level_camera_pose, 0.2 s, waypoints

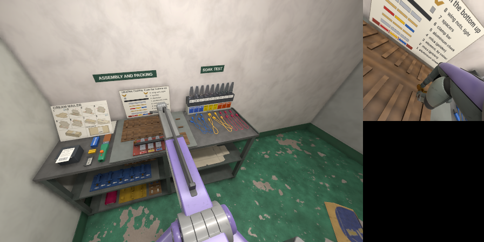R -173 700 901, 0 100 0, -13 0 99, 0, tips 15 36 122, 16 62 122, 7 34 77, -8 29 70, -17 31 62. Base. Camera 1618, 0 62 78, 100 0 0
R457675475500600500487500599000t500500500i500500500m500500500r500500500l500500500 B500500500

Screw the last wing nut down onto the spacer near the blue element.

R458675467500600500481500598000t500504499i500497500r500500499
